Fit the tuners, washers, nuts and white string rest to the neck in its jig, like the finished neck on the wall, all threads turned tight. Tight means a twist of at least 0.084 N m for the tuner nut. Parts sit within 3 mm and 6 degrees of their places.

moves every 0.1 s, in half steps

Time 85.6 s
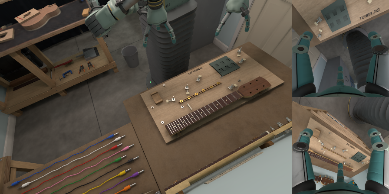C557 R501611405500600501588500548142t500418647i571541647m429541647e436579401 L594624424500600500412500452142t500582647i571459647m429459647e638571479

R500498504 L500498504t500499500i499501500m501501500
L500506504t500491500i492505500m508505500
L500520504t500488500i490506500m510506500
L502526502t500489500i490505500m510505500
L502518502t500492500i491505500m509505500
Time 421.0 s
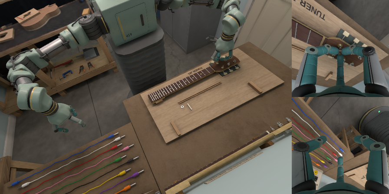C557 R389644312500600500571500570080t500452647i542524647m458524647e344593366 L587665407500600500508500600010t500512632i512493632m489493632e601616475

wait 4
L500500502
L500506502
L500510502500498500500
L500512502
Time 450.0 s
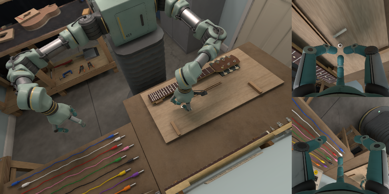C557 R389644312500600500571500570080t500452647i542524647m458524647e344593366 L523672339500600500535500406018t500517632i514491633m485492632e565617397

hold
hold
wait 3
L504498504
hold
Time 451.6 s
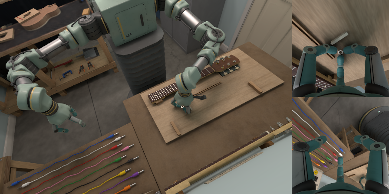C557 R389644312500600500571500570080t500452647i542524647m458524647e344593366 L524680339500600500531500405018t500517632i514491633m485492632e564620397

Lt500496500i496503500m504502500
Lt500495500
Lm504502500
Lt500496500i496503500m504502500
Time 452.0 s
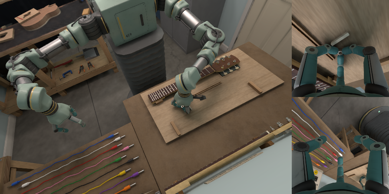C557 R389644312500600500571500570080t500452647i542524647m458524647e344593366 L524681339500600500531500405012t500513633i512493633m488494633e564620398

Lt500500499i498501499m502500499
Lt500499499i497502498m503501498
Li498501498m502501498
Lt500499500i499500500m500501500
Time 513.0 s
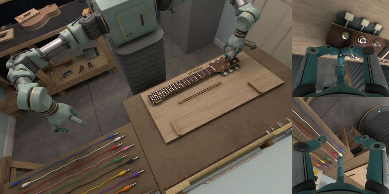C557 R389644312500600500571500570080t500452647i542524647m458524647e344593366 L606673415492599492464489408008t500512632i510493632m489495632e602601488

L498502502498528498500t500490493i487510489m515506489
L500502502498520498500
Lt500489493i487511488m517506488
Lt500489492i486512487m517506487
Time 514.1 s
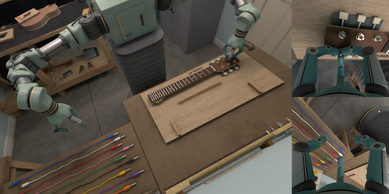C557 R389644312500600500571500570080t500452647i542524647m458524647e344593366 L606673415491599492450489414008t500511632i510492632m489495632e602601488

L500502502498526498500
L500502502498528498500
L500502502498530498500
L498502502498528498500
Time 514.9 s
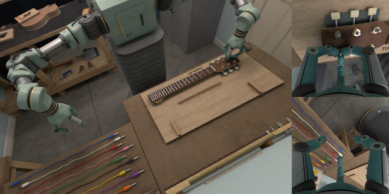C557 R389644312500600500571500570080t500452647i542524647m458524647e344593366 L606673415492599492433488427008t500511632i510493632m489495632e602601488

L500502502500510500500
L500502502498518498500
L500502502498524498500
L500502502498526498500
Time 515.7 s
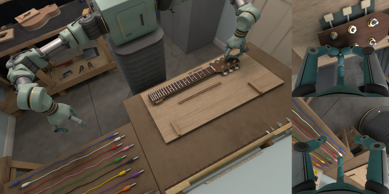C557 R389644312500600500571500570080t500452647i542524647m458524647e344593366 L606673415491599492419488442008t500511632i510493632m489495632e602601488

hold
hold
hold
L500498502t500490493i487511488m515506489
L500494502t500497498i496505497m506501497
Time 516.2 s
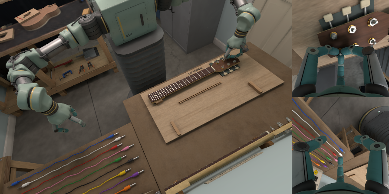C557 R389644312500600500571500570080t500452647i542524647m458524647e344593366 L606673415491599492419488443008t500511632i510493632m489495632e602601488

L500484502t500501500i501500500m499500500
L498474502500502498500
L498464500509502490500t500502500i502499500m498499500e505492486
L496464500517498483500e508494468
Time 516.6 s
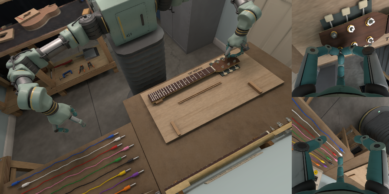C557 R389644312500600500571500570080t500452647i542524647m458524647e344593366 L606670415493599493418490443010t500512632i511493632m488495632e602600488

L498468496517488485500t500502500m499498500
L500476492510472491500i501500500
L505484490504448498500
L507492486500428500500
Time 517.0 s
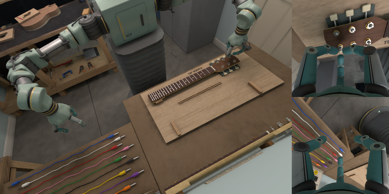C557 R389644312500600500571500570080t500452647i542524647m458524647e344593366 L607665413500600500427500432013t500514632i512492632m487494632e603600484

L509496482500416500500
L509498480500412500500
L509498480500410500500
L507498480500410500500
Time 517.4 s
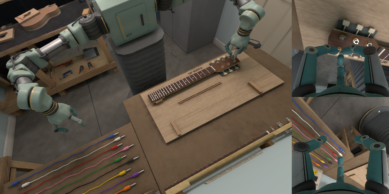C557 R389644312500600500571500570080t500452647i542524647m458524647e344593366 L608665410499600500469500405013t500514632i512492632m487493632e603601480

L509496480500410498500
L509498482500412498500
L509498482500416500500
L507498484500422500500
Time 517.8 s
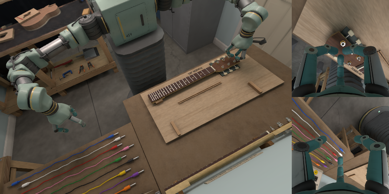C557 R389644312500600500571500570080t500452647i542524647m458524647e344593366 L610665407500600500521500402013t500514632i512492632m487493632e603603477

L505500486500440500500
L502504492500458500500
L502512498500478506500
L502520500497490512500
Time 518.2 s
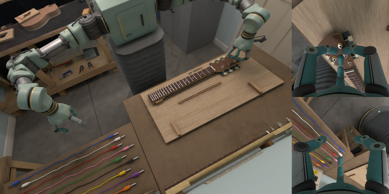C557 R389644312500600500571500570080t500452647i542524647m458524647e344593366 L611666405499600500548501412013t500514632i512492632m487493632e603604475

L502526502497496518500
L500526502497500518500
L500518502
hold
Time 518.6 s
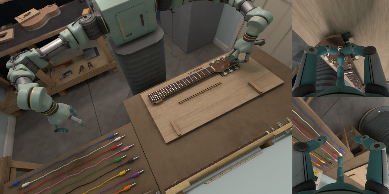C557 R389644312500600500571500570080t500452647i542524647m458524647e344593366 L611670405489599499549504413013t500514632i512492632m487493632e603606474

L500500502500500502500
hold
hold
hold
L498506502
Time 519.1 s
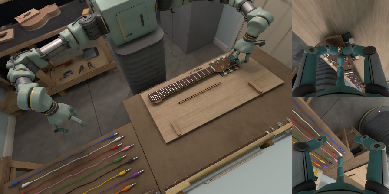C557 R389644312500600500571500570080t500452647i542524647m458524647e344593366 L611671405488599499549505413013t500514632i512492632m487493632e603606474

L498514502t500496500i497502500m503501500
L498514502t500495500i496503500m504501500
L500508502
Lt500501500i500501500m504502500
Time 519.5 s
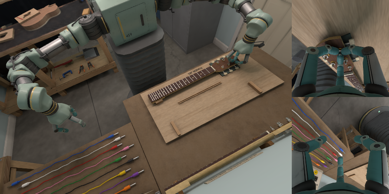C557 R389644312500600500571500570080t500452647i542524647m458524647e344593366 L611672404488599499549505413008t500511633i510493633m490494633e603607474

Lt500498499i496503497m503502498
Lt500497498i495504496m504502497
hold
Lm504502497
Lt500496498i494504496m505503496
hold
Lt500495497i493505495m506504495
L498502504500502500500
L498502504500504500500t500494497i492506494m508504494
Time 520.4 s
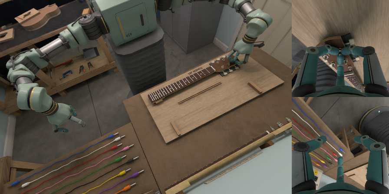C557 R389644312500600500571500570080t500452647i542524647m458524647e344593366 L611673404488599499549505413008t500512632i510493632m490494632e603607474

L500502504500506500500
L500502504500506500500t500493496i490506493m509505493
L498502504500508500500i490507492m510505492
L498502504500512500500t500492495i489507492m511506492
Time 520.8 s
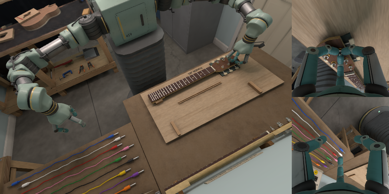C557 R389644312500600500571500570080t500452647i542524647m458524647e344593366 L611673404489599499546504411008t500511632i510493632m490495632e603607474

L498502502498518500500
L498502502498522500500t500491494i488508491m512506490
L498502502498524500500i488509490m513507489
L498502504498526500500
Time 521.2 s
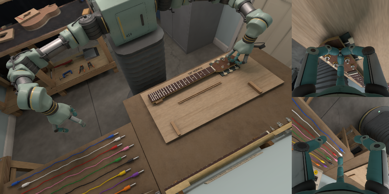C557 R389644312500600500571500570080t500452647i542524647m458524647e344593366 L611673404489599499536503407008t500512632i510493632m489495632e603607474

L498502502498528500500t500490493i487510489m515507488
L498502502496528500500
L498502502496528500500t500488493i486511488m517507487
L498502504496526500500t500488492i485512487m518508486
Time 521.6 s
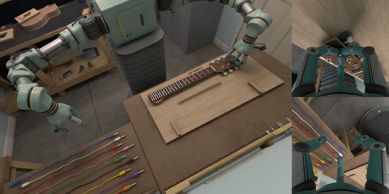C557 R389644312500600500571500570080t500452647i542524647m458524647e344593366 L611673404489599499521501402008t500512632i510492632m489495632e603606474

L498502504498520502500
Lt500487490i484513485m519508484
hold
L498502502500502500500t500486490i484514484m520509483
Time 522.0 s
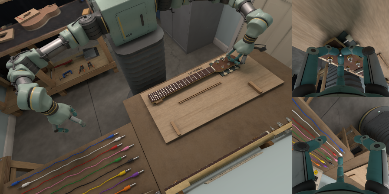C557 R389644312500600500571500570080t500452647i542524647m458524647e344593366 L611673405488599499514501401008t500512632i509492633m489495632e603606474

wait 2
L498500502t500489493i487511489m516507488
L498496502t500496498i495504497m506502497
L498484502t500501500i501500500m499500500
L498474504500502498500
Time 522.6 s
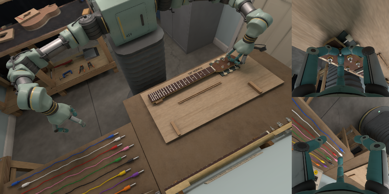C557 R389644312500600500571500570080t500452647i542524647m458524647e344593366 L611672404488599499513501401008t500512633i510492633m489495633e603606474

L496464502501502486500t500502500i502499500m498499500
L496460502501500476500t500503500i502499500m498498500
L496452502501500478500t500511500i509495500m491494500
L492442504t500518501i516492500m485490500
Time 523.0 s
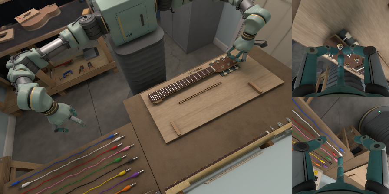C557 R389644312500600500571500570080t500452647i542524647m458524647e344593366 L611666405498600500513500401016t500516633i513491633m486493632e603604475

L467438510500506496500t500519505i520490507m481488507
L437436519500514500500t500514506
L412438528500518500500
L400438531500520500500
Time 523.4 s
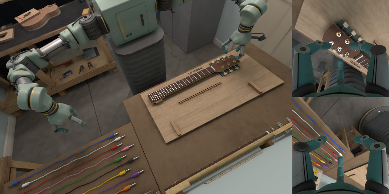C557 R389644312500600500571500570080t500452647i542524647m458524647e344593366 L602656407500600500507500400057t500536638i531482639m468482639e603600478

L398440531502520500500t500501500
L398442529502520500500
L404446527502520502500i501500500
L415452526500518502500
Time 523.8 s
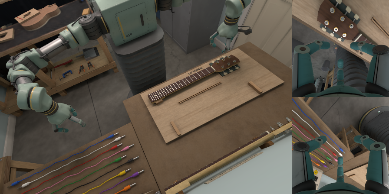C557 R389644312500600500571500570080t500452647i542524647m458524647e344593366 L585646412501600500495500400059t500536639i532481640m467482639e603598479

L437464521500514502500t500501501
L457478516
L478490509t500501501
L490496505
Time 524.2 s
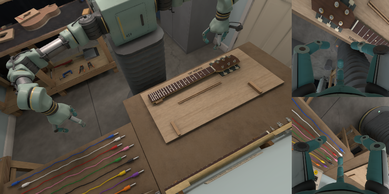C557 R389644312500600500571500570080t500452647i542524647m458524647e344593366 L576641415500600500489500401060t500538639i533481640m467481639e604596478

hold
hold
L500498502500502500500
hold
hold
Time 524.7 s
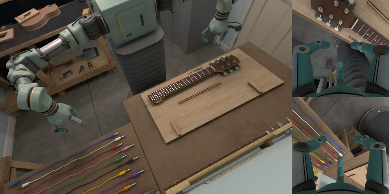C557 R389644312500600500571500570080t500452647i542524647m458524647e344593366 L576641415500600500488500401060t500538640i533481640m467481639e604596478

hold
hold
hold
hold
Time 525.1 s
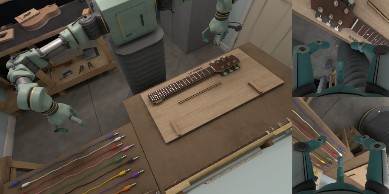C557 R389644312500600500571500570080t500452647i542524647m458524647e344593366 L576641415500600500488500401060t500538640i533481640m467481639e604596478

hold
hold
hold
hold
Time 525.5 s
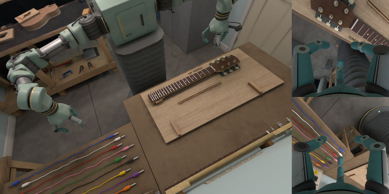C557 R389644312500600500571500570080t500452647i542524647m458524647e344593366 L576641415500600500488500401060t500538640i533481640m467481639e604596478

done
